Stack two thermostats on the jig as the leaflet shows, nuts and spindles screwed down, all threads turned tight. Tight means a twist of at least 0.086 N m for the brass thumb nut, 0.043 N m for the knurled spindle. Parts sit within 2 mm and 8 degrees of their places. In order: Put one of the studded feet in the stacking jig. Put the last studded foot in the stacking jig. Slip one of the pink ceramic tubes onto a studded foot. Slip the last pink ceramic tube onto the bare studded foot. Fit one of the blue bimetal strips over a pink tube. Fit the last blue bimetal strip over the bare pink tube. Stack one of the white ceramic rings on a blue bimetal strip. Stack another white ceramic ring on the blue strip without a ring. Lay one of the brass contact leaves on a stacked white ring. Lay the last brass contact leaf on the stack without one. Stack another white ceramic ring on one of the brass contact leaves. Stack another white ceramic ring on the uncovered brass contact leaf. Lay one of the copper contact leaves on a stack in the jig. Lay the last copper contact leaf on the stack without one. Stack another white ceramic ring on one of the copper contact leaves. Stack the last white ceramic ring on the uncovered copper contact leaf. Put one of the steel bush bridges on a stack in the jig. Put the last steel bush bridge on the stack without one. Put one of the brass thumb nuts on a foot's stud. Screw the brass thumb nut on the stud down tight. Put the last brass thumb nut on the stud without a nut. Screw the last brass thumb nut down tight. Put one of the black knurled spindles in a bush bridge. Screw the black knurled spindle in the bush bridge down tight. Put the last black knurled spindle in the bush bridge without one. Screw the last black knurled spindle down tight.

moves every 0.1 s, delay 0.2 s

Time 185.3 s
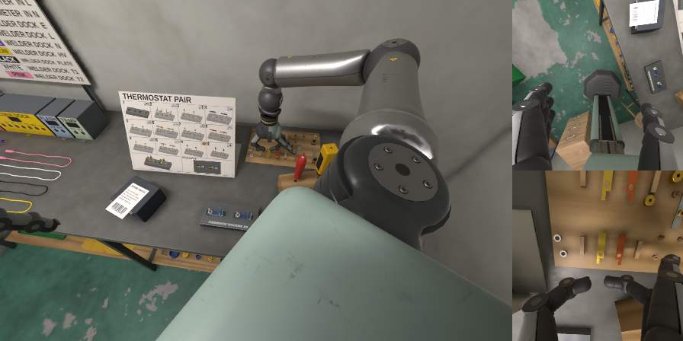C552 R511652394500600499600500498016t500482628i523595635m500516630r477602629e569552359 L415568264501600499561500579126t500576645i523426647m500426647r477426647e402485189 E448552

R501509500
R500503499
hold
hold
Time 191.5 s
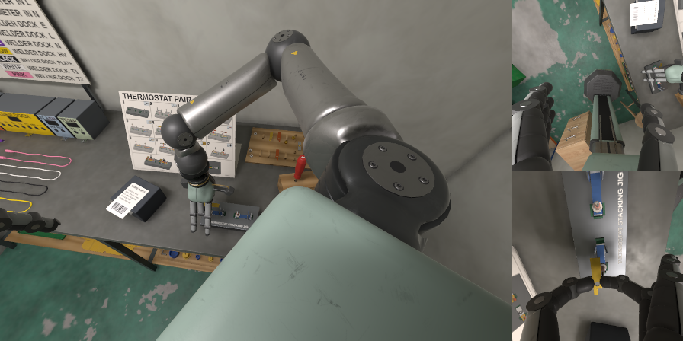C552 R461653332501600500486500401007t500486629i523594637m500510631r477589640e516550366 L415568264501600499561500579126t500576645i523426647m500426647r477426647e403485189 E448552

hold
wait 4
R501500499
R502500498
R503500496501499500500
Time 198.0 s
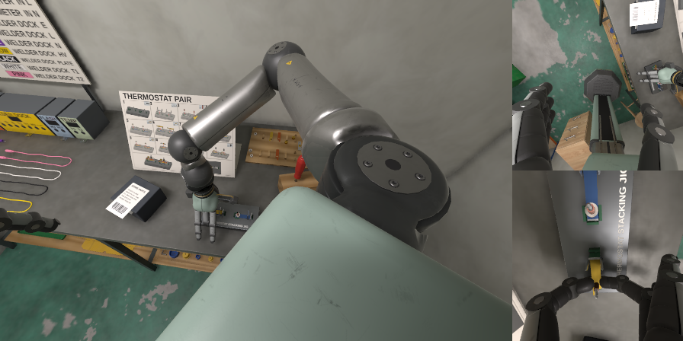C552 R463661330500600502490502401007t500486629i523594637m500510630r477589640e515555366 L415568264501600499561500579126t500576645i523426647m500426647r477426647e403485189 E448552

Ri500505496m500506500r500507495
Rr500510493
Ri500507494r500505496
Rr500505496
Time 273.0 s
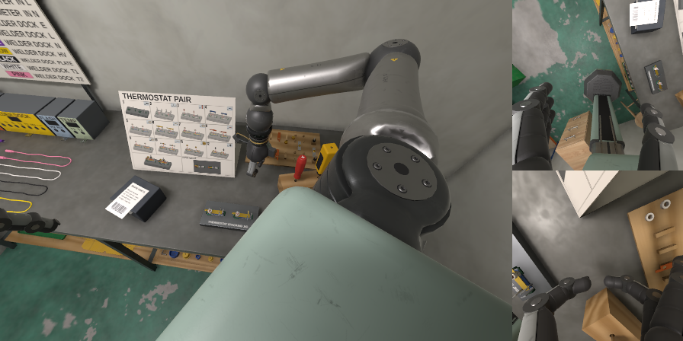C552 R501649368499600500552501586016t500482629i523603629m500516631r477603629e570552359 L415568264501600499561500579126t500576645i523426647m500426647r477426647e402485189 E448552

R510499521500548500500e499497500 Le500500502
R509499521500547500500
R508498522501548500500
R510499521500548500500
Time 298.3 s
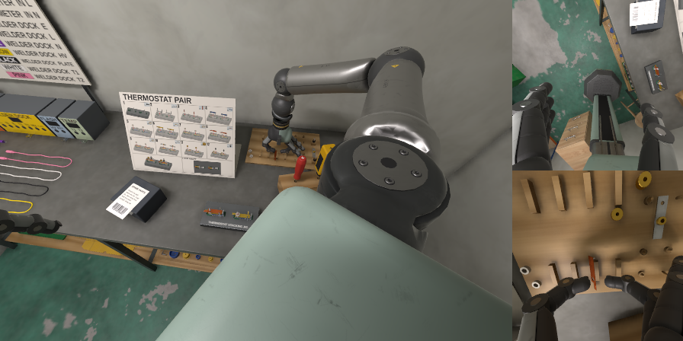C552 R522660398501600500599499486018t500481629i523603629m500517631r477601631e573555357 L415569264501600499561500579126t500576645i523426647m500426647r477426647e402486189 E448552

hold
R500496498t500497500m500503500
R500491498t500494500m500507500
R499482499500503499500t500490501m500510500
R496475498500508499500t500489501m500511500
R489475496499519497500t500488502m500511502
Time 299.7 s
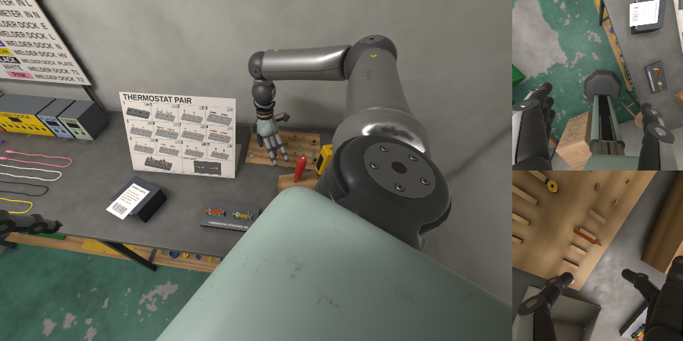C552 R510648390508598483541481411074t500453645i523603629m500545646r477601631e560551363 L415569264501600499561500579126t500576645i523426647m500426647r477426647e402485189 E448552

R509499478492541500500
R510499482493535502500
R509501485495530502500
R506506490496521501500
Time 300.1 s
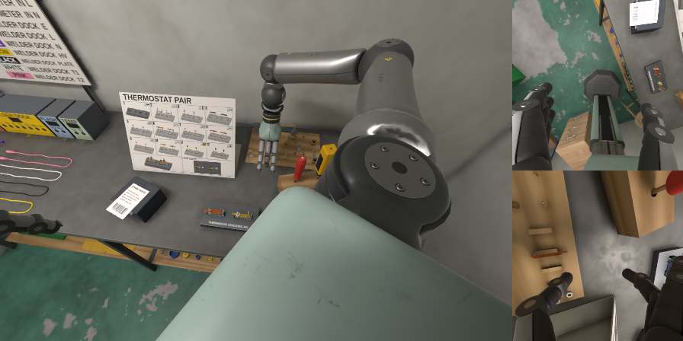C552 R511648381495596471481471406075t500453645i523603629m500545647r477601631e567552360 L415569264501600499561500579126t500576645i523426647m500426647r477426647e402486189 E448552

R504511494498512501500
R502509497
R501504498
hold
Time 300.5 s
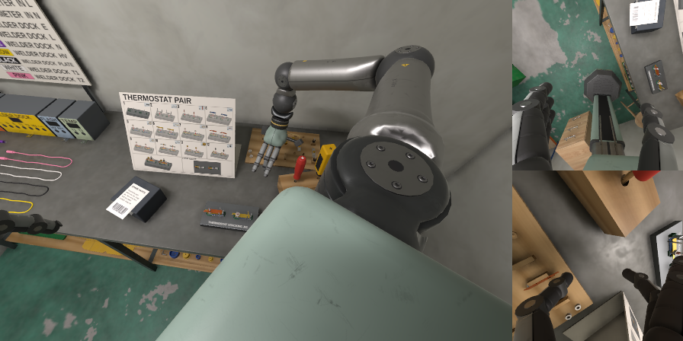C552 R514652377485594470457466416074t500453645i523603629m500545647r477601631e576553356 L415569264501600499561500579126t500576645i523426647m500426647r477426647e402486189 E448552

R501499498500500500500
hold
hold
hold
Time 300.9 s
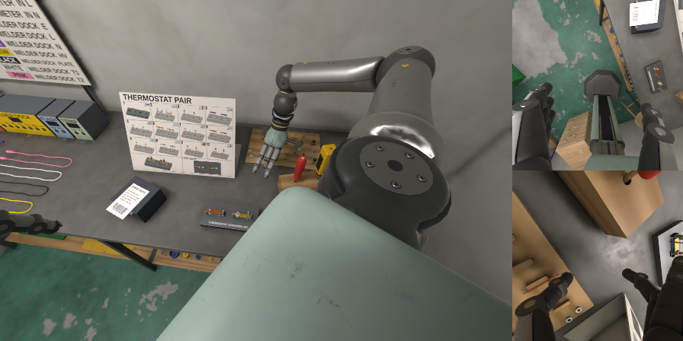C552 R514653377485594470457466416074t500453645i523603629m500545647r477601631e576554356 L415569264501600499561500579126t500576645i523426647m500426647r477426647e402486189 E448552

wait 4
R500500499
R500502500
R501503500
R501502499500501501500
R500503499
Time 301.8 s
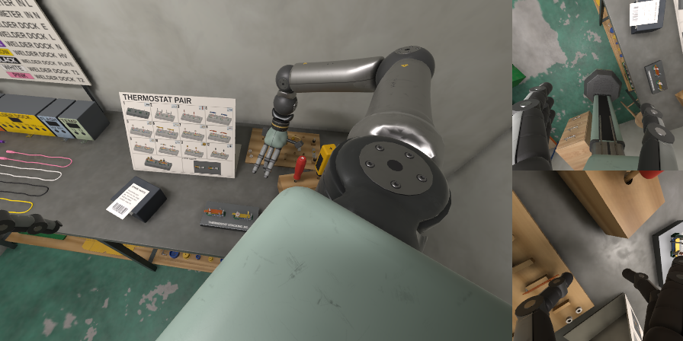C552 R514653377485594470457466416074t500453645i523603629m500545647r477601631e576554356 L415569264501600499561500579126t500576645i523426647m500426647r477426647e402486189 E448552

R500506499
R500508499
R500508499
R500506499
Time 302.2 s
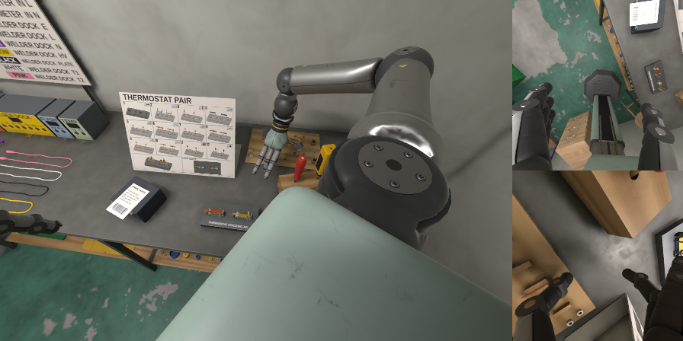C552 R514655378484594470456465417074t500453645i523603629m500545647r477601631e575554356 L415569264501600499561500579126t500576645i523426647m500426647r477426647e402486189 E448552

R501503498
R501500500
R501499502
R500499503
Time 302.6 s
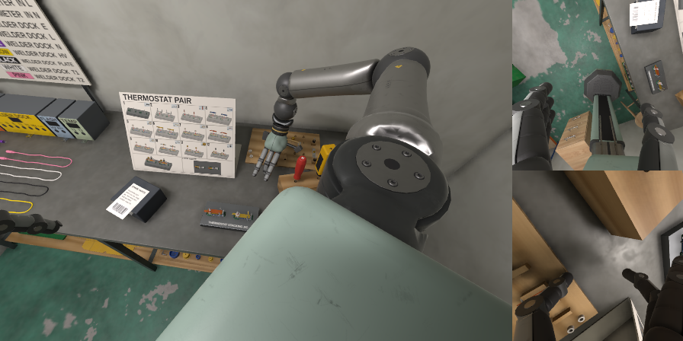C552 R514658377484594470456465417074t500453645i523603629m500545647r477601631e575554356 L415569264501600499561500579126t500576645i523426647m500426647r477426647e402486189 E448552

R500499504
R501499504
R501499504
R501499504
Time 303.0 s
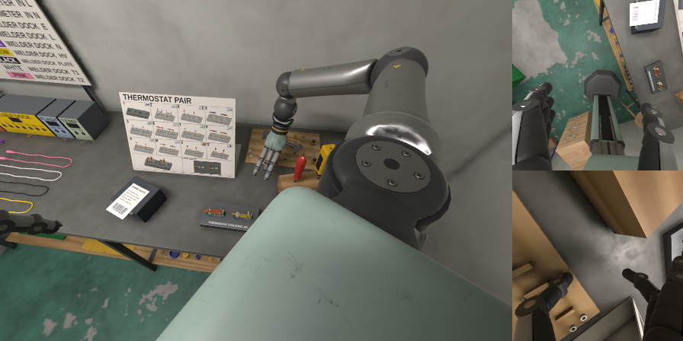C552 R514659379484594470456465417074t500453645i523603629m500545647r477601631e574555357 L415569264501600499561500579126t500576645i523426647m500426647r477426647e402486189 E448552

R501499504
R501499503
hold
R500499500
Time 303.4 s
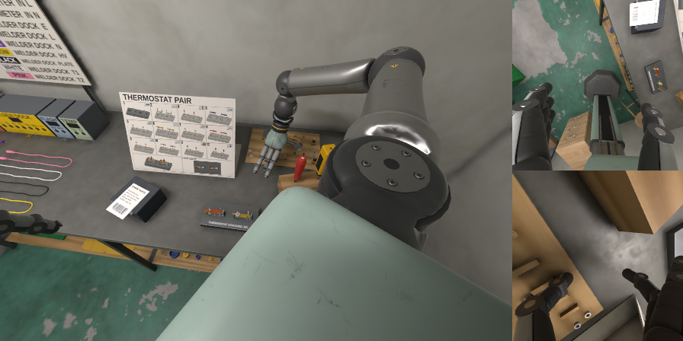C552 R514659382484594470456466417074t500453645i523603629m500545647r477601631e573555358 L415569264501600499561500579126t500576645i523426647m500426647r477426647e402486189 E448552

R500498499
R500498497
R500496495
R500492496
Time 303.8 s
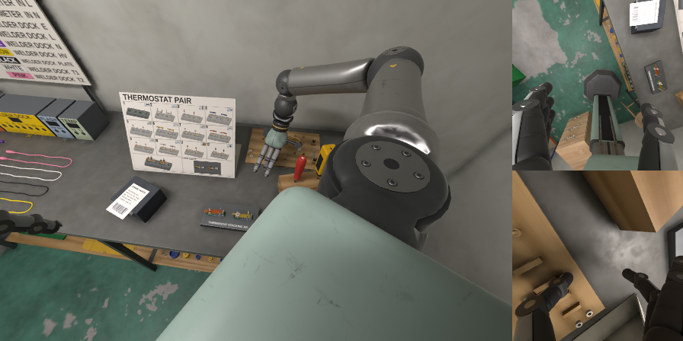C552 R514658382484594470456466417074t500453645i523603629m500545647r477601631e572555358 L415569264501600499561500579126t500576645i523426647m500426647r477426647e402486189 E448552

R500489498
R500487498
R500486498
R500490499
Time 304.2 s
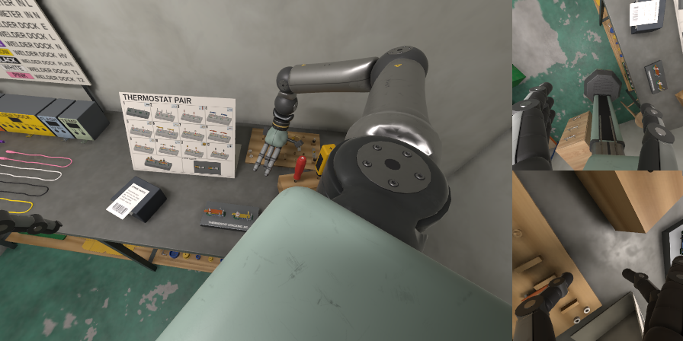C552 R514655381484594470456466417074t500453645i523603629m500545647r477601631e574554357 L415569264501600499561500579126t500576645i523426647m500426647r477426647e402486189 E448552

R500494499
hold
hold
hold
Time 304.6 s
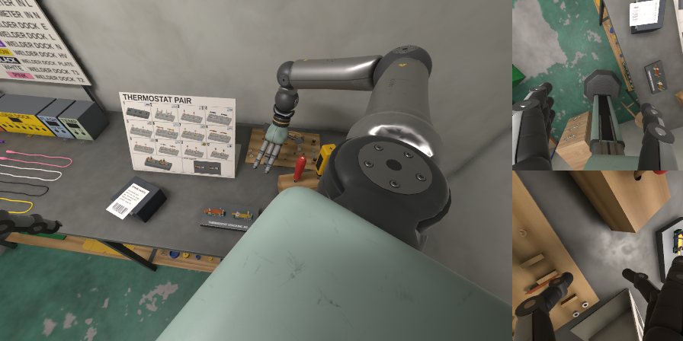C552 R514652381484594470456466417074t500453645i523603629m500545647r477601631e575554356 L415569264501600499561500579126t500576645i523426647m500426647r477426647e402486189 E448552

hold
R500499499500499499500
hold
R499500499499499499500
R499500499499498499500
R500499499500498498500
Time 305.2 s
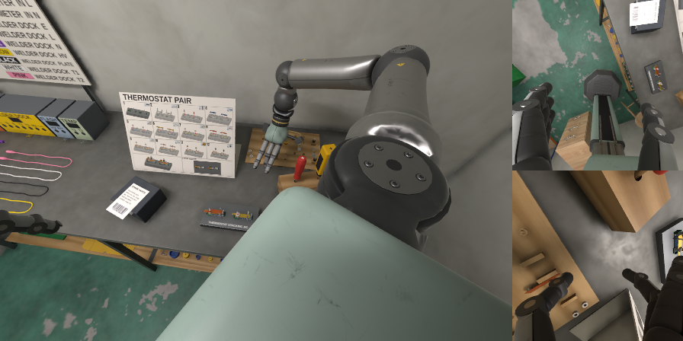C552 R514652381485594469457466417074t500453645i523603629m500545647r477601631e574554357 L415569264501600499561500579126t500576645i523426647m500426647r477426647e402486189 E448552

R500499499
R499499499500499499500
hold
R499499498499499499500
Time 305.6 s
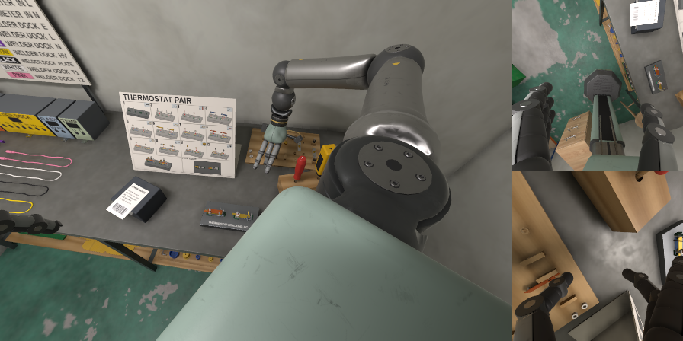C552 R514652382487594468458466416074t500453645i523603629m500545647r477601631e572554358 L415569264501600499561500579126t500576645i523426647m500426647r477426647e402486189 E448552

R500500498499499499500
R500500499500498499500
R499499499500498499500
R499499499500499499500
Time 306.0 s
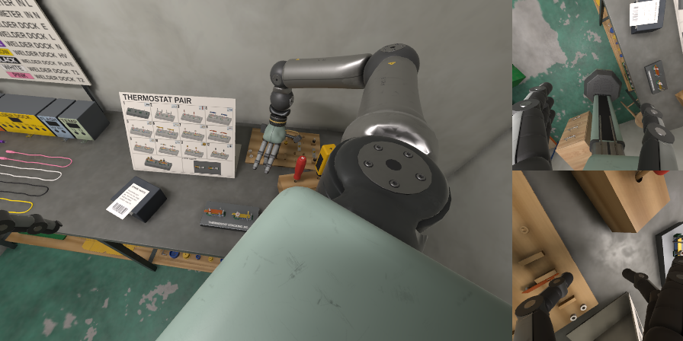C552 R514653381489594467459466416074t500453645i523603629m500545647r477601631e570554359 L415569264501600499561500579126t500576645i523426647m500426647r477426647e402486189 E448552

R499499499500499499500
R500499499499499499500
R500499499499499499500
R500500499500499499500
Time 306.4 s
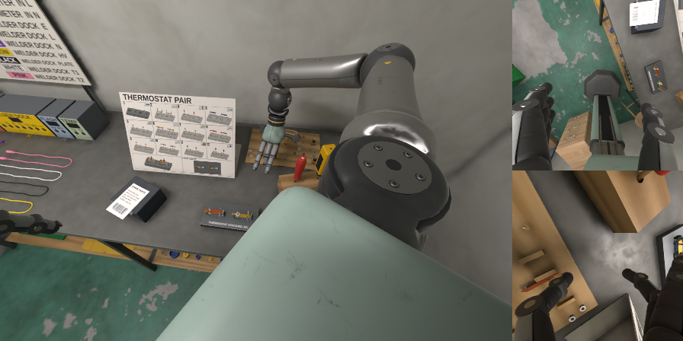C552 R513653382491594466460466415074t500453645i523603629m500545647r477601631e568554360 L415569264501600499561500579126t500576645i523426647m500426647r477426647e402486189 E448552

R499500499500499499500
R499499498500499499500
R500499498500499499500
R500499499500499499500
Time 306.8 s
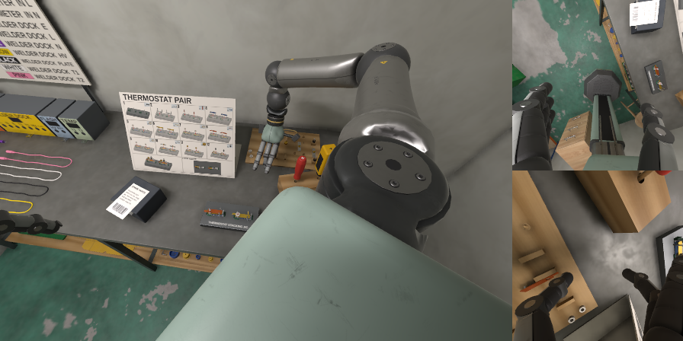C552 R513653382493594465461466415074t500453645i523603629m500545647r477601631e566554360 L415569264501600499561500579126t500576645i523426647m500426647r477426647e402486189 E448552

R499499499499499499500
R499499499499498498500
hold
R500500499500499499500
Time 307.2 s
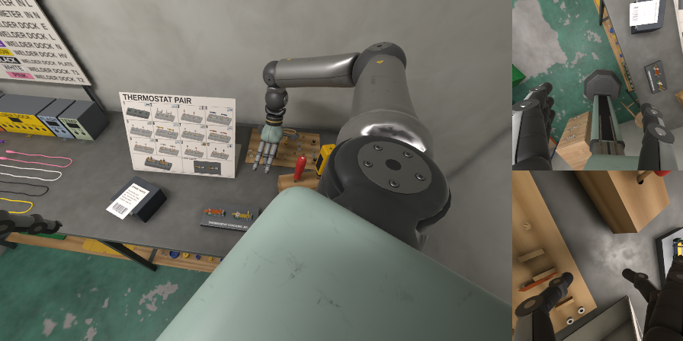C552 R513653382495593464462465414074t500453645i523603629m500545647r477601631e565554361 L415569264501600499561500579126t500576645i523426647m500426647r477426647e402486189 E448552

R500500499500499499500
R500499499500499499500
R499499499500499499500
R499499499500499499500
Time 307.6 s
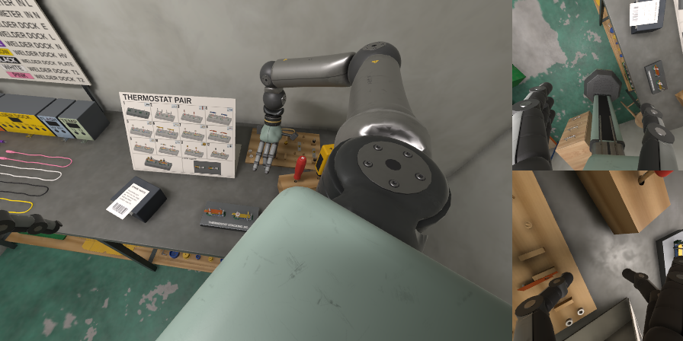C552 R513653382498593464463466414074t500453645i523603629m500545647r477601631e563554362 L415569264501600499561500579126t500576645i523426647m500426647r477426647e402486189 E448552

R500500498499499499500
R500502498
R500504499
R500504499
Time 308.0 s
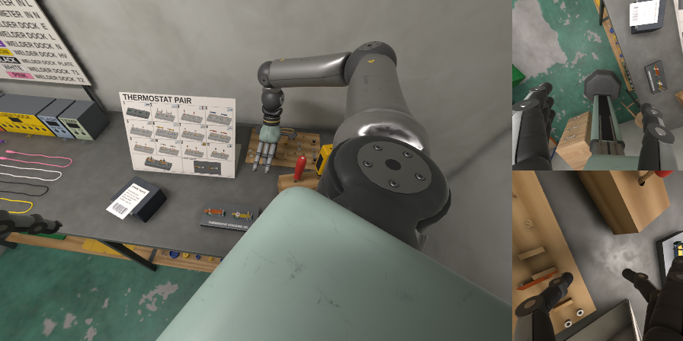C552 R513654382500593463464465413074t500453645i523603629m500545647r477601631e561554363 L415569264501600499561500579126t500576645i523426647m500426647r477426647e402486189 E448552

R500504498
R500503498
R500503499
R500504499
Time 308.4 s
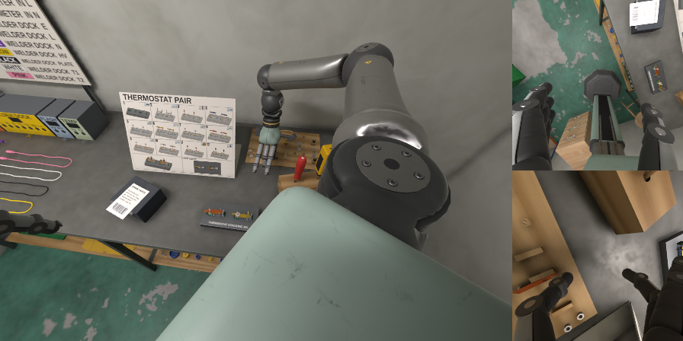C552 R513656382500593463464465413074t500453645i523603629m500545647r477601631e560555363 L415569264501600499561500579126t500576645i523426647m500426647r477426647e402486189 E448552

R500503499
R500502498
R501501498
R501501499
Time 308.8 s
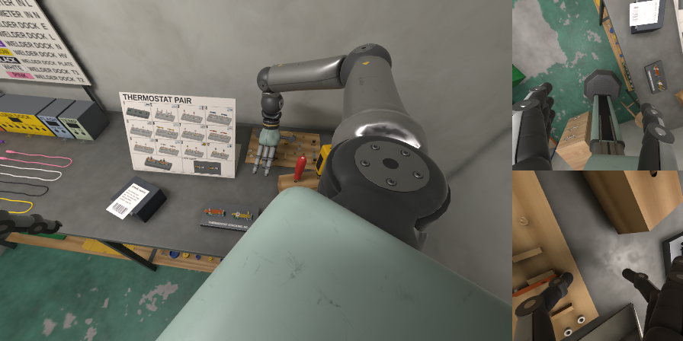C552 R513658382500593463464465413074t500453645i523603629m500545647r477601631e559556363 L415569264501600499561500579126t500576645i523426647m500426647r477426647e402486189 E448552

R500501499
hold
R500499498
hold
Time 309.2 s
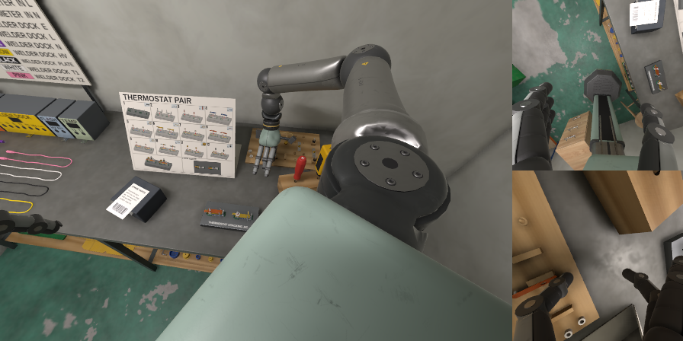C552 R513659382500593463464466413074t500454645i523603629m500545647r477601631e559556363 L415569264501600499561500579126t500576645i523426647m500426647r477426647e402486189 E448552

R500499499
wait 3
R500499499
R501499501t500500501
R501499503
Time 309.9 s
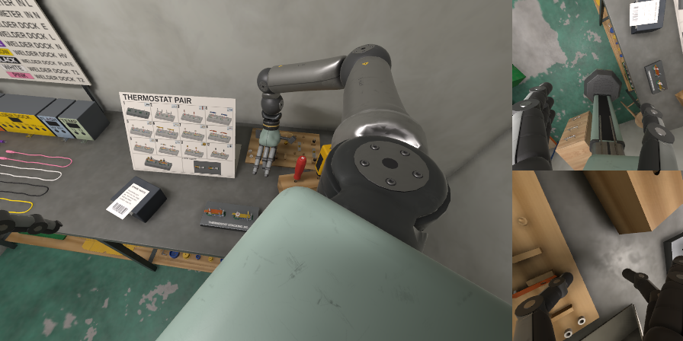C552 R513658382500593463464466413074t500453645i523603629m500545647r477601631e559556363 L415569264501600499561500579126t500576645i523426647m500426647r477426647e402486189 E448552

R501499504
R501499504t500499500
R501499504
R501499504t500498500
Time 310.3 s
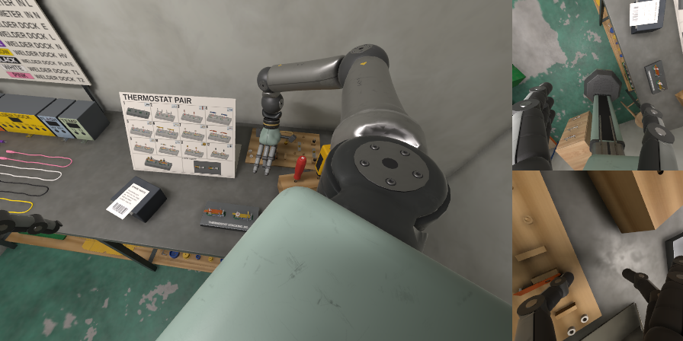C552 R513658384500593463464465413073t500454645i523603629m500545647r477601631e558556364 L415569264501600499561500579126t500576645i523426647m500426647r477426647e402486189 E448552

R501499504
R501499505
R501499504
R501499504t500498499
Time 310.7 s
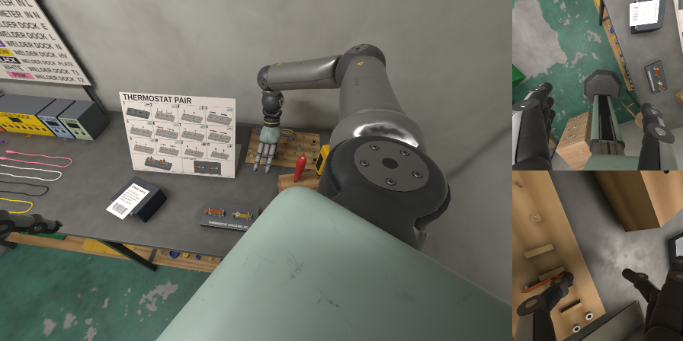C552 R513658386500593463464465413074t500454645i523603629m500545647r477601631e556556364 L415569264501600499561500579126t500576645i523426647m500426647r477426647e402486189 E448552

R501499504
R501499504
R501499504e492496501
R501499504
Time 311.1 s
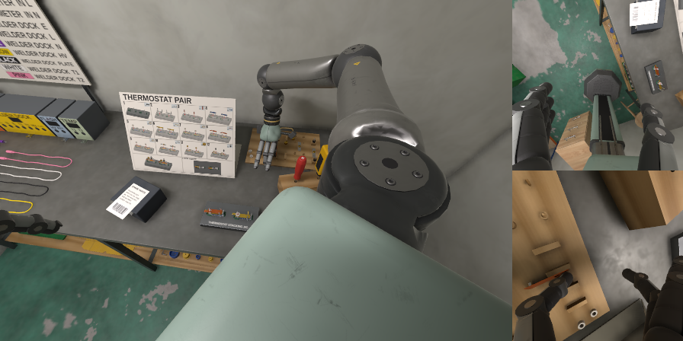C552 R514658389500593463464465413075t500453645i523603629m500545647r477601631e555556364 L415569264501600499561500579126t500576645i523426647m500426647r477426647e402486189 E448552

R500499504
R501499504t500500501
R501499504t500501501
R501499504
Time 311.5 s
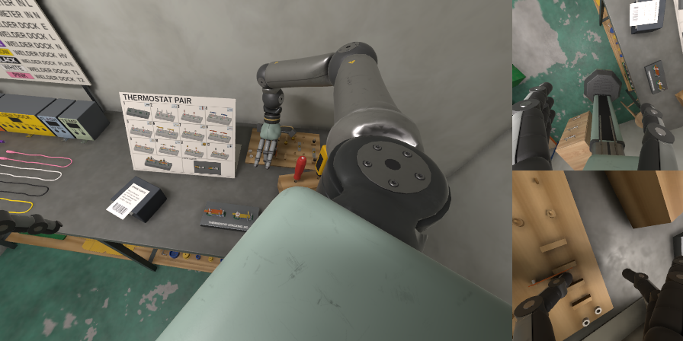C552 R514659391500593463464465413075t500453644i523603629m500545647r477601631e552555365 L415569264501600499561500579126t500576645i523426647m500426647r477426647e402486189 E448552

R501499504
R501499504
R501499504t500499500
R501499504
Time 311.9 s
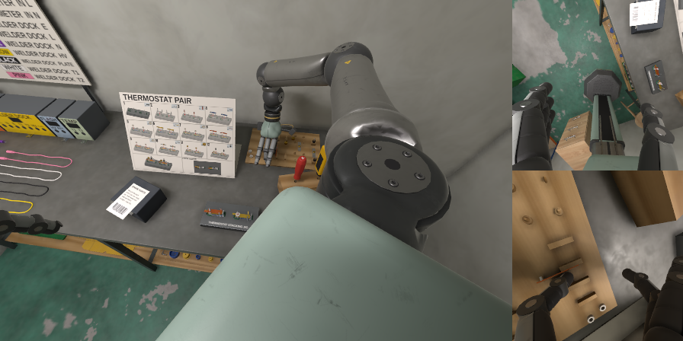C552 R514659394500593463464465413073t500454645i523603629m500545647r477601631e550556366 L415569264501600499561500579126t500576645i523426647m500426647r477426647e402486189 E448552

R501499504
R501499503t500499499
R501499503
hold
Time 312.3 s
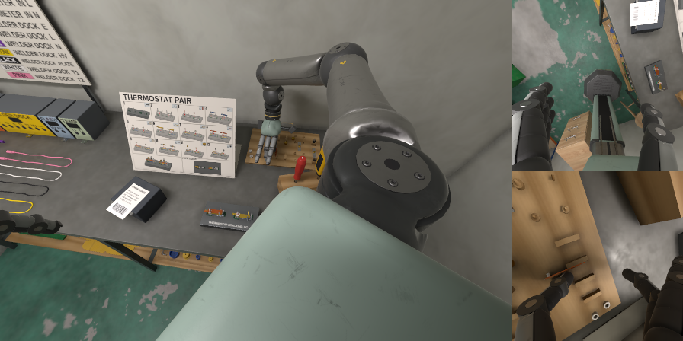C552 R515659396500593463464465413074t500454645i523603629m500545647r477601631e548556366 L415569264501600499561500579126t500576645i523426647m500426647r477426647e402486189 E448552

R500497496
R500496494
R500494496t500500501
R500493498
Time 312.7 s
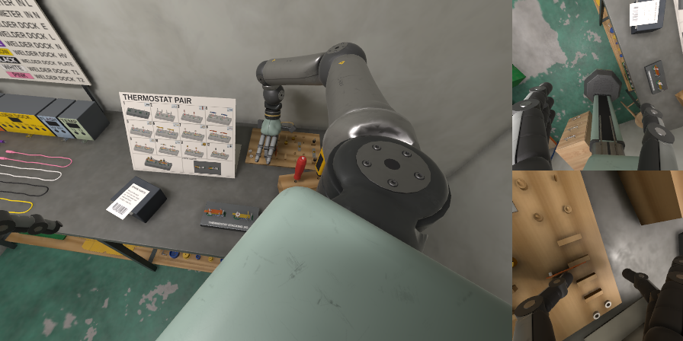C552 R515658396500593463464465413074t500453644i523603629m500545647r477601631e547556366 L415569264501600499561500579126t500576645i523426647m500426647r477426647e402486189 E448552

R500493499
R500493499e498495501
R500493499e498494501
R500493498e499495500 Le499499502
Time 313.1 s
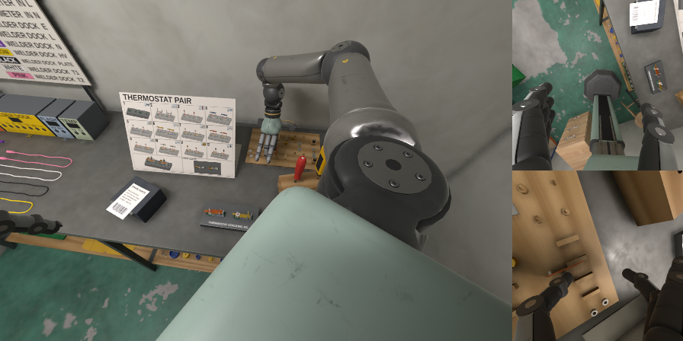C552 R515656396500593463464465413074t500453645i523603629m500545647r477601631e549555366 L415569264501600499561500579126t500576645i523426647m500426647r477426647e402485189 E448552

R501492498
R500493498
R500494498
R500495499
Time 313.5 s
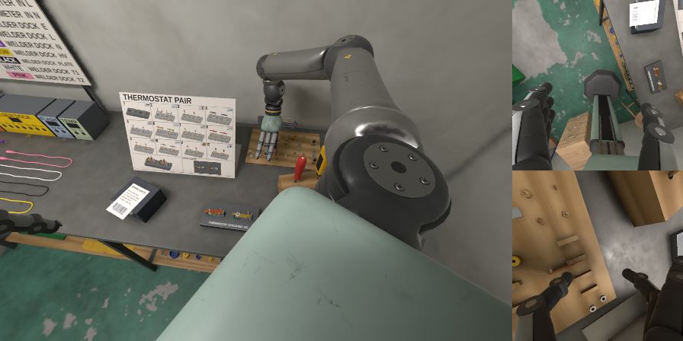C552 R515653396500593463464465413074t500453645i523603629m500545647r477601631e549552366 L415569264501600499561500579126t500576645i523426647m500426647r477426647e402486189 E448552

hold
hold
R500497499501501500500m500499500r500502498
R501496500501505500500t500503497m500496496
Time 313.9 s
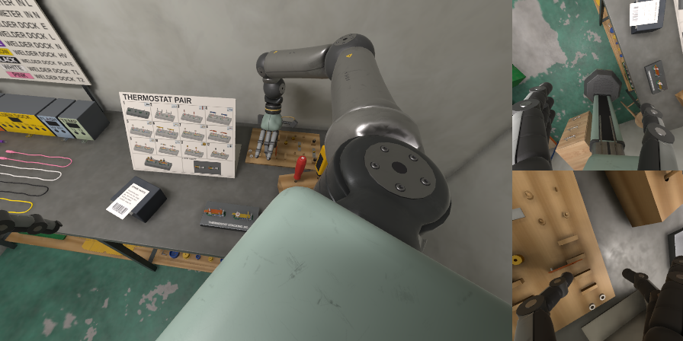C552 R515652396500593463464465413074t500453645i523603629m500545647r477601631e550552366 L415569264501600499561500579126t500576645i523426647m500426647r477426647e402486189 E448552

R503497501502512500500t500507492m500492491
R505498503504519500500t500510488m500490487r500502498
R506498506506528500500t500510486m500490488
R507498508507535500500t500510490m500491493
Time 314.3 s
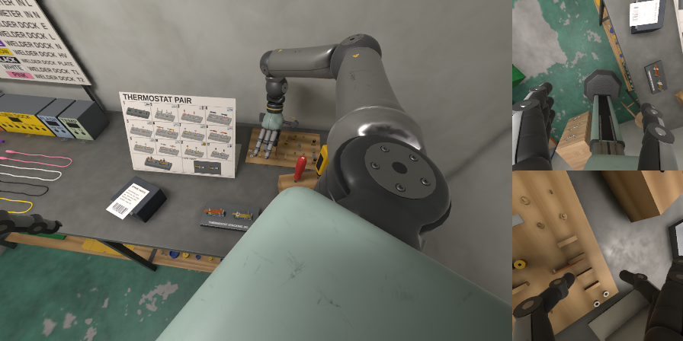C552 R515651397496594466453468418062t500458641i523603629m500538640r477601631e553552365 L415569264501600499561500579126t500576645i523426647m500426647r477426647e402486189 E448552

R508499509507541499500m500491497
R507498510507544497500m500490499
R507498510507545496500t500503500m500494499
R505499510506542496500t500505501m500494499
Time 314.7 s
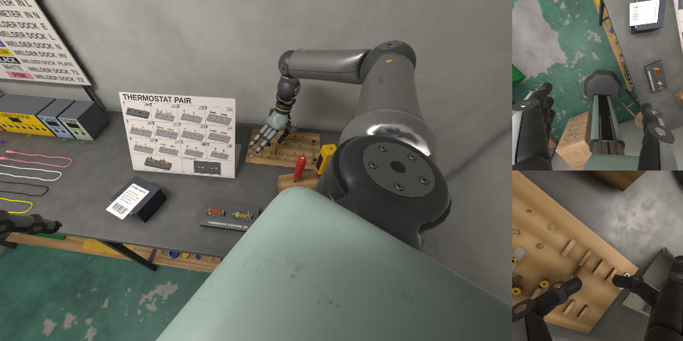C552 R518651401483597482415476452038t500471628i523603629m500526631r477600631e568553360 L415569264501600499561500579126t500576645i523426647m500426647r477426647e402486189 E448552

R505507508504536496500t500507501m500496500
R504515506503528496500t500505501
R502519503502516497500t500504500
R501519500501506499500t500503500
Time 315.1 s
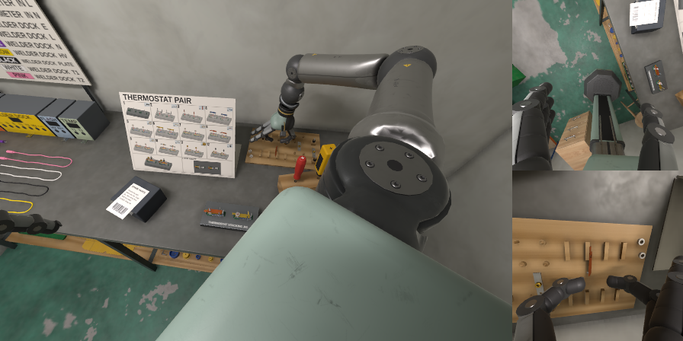C552 R520654406485599499401485506026t500475629i523603629m500519630r477600631e576553356 L415569264501600499561500579126t500576645i523426647m500426647r477426647e402486189 E448552

R501512499t500499500m500499500
R500504498t500501499i500498502m500496498r500501499
R500500498t500501500i500499500m500499500r500502498
Rt500501500m500499500
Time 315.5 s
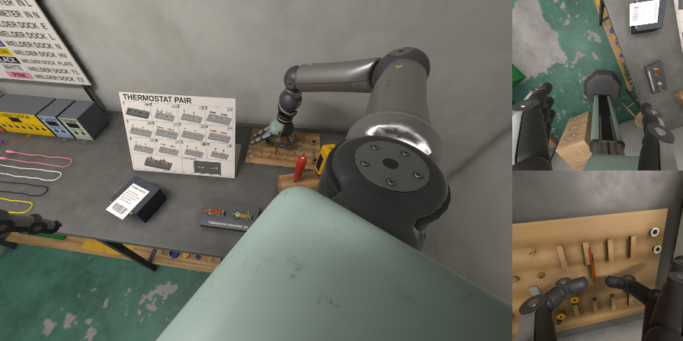C552 R520660407486599502402486515023t500477629i523603629m500518631r477600631e575554356 L415569264501600499561500579126t500576645i523426647m500426647r477426647e402486189 E448552

Rt500502500i500502498m500502501r500504496
Rt500502500i500502498
hold
Ri500504496r500503498
Ri500503498
hold
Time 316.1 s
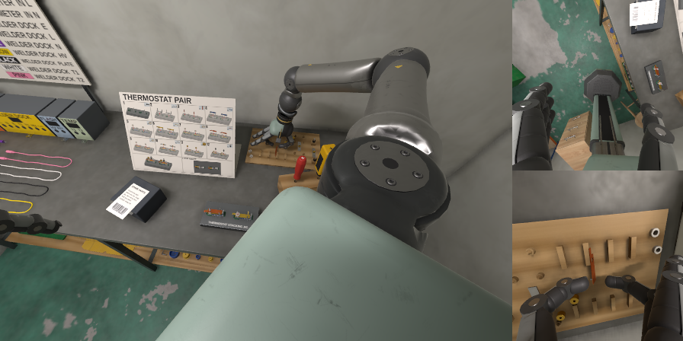C552 R520661407486599502402486515021t500479629i523599633m500518631r477600632e574555356 L415569264501600499561500579126t500576645i523426647m500426647r477426647e402486189 E448552

Ri500503497
hold
R500500499
R501502498500500499500
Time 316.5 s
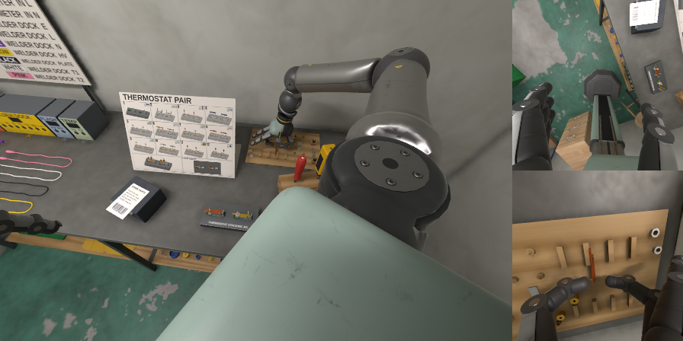C552 R520661407486599502402486515021t500480629i523601631m500518631r477602630e574555356 L415569264501600499561500579126t500576645i523426647m500426647r477426647e402486189 E448552

R501502498
R501501498
R501502498
R501505498
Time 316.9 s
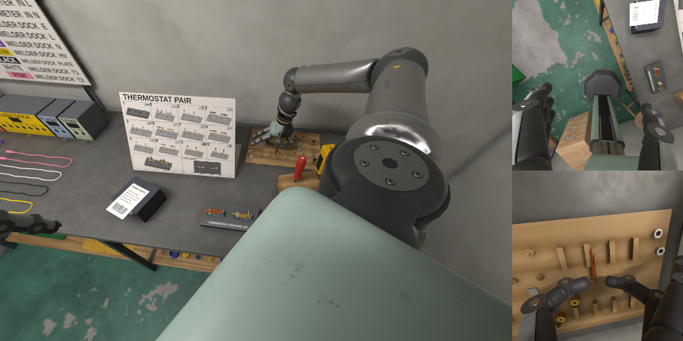C552 R521662407487599502402487515021t500480629i523602629m500518631r477602629e574555357 L415569264501600499561500579126t500576645i523426647m500426647r477426647e402486189 E448552

R500507499
R499507499500500500500
R500505499
R500502499
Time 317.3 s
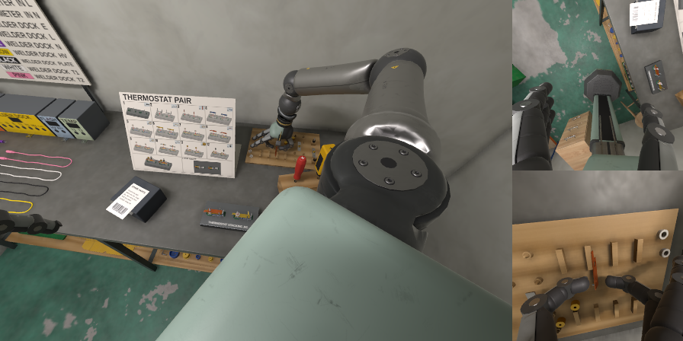C552 R521664407487599502402487515021t500480629i523602629m500518631r477602629e573555357 L415569264501600499561500579126t500576645i523426647m500426647r477426647e402486189 E448552

R500500499
hold
hold
Rt500501500m500499500
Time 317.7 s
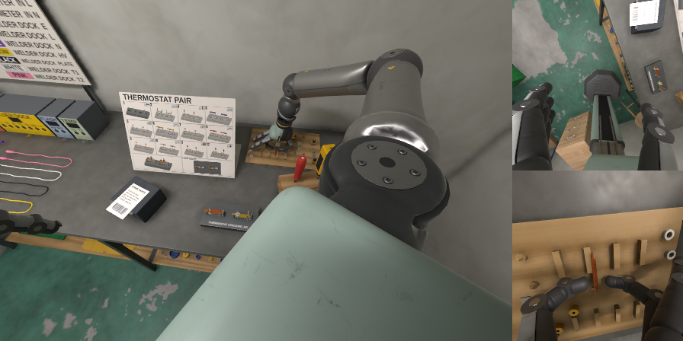C552 R521666407487599502402487515021t500480629i523602629m500518631r477602629e572556358 L415569264501600499561500579126t500576645i523426647m500426647r477426647e402486189 E448552

Rt500505500m500495500
hold
Rt500505500m500495500
Rt500504500m500495500
Rt500503500m500495500
Rt500504500m500495500
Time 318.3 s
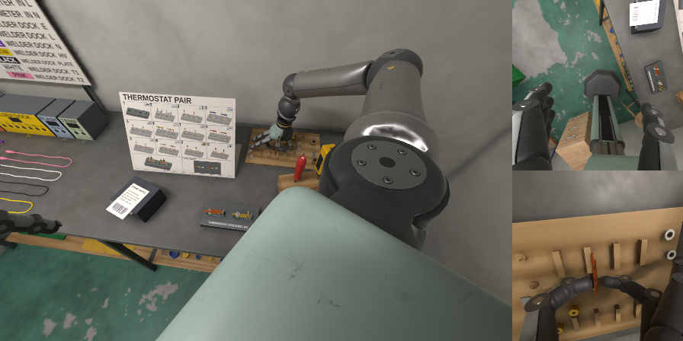C552 R521666407487599502402487515012t500484629i523602629m500513631r477602629e572556358 L415569264501600499561500579126t500576645i523426647m500426647r477426647e402486189 E448552

Rt500504500m500495500
Rt500504500m500495500
Rt500505500
Rt500500499m500499499
